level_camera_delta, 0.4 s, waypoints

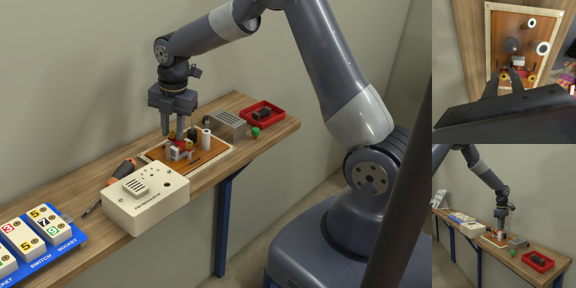R -80 653 980, -1 100 0, 94 1 -35, 27. Base. Camera 720, 2 57 82, 100 -4 0

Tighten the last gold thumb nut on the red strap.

R500500500501395500473 B500500500
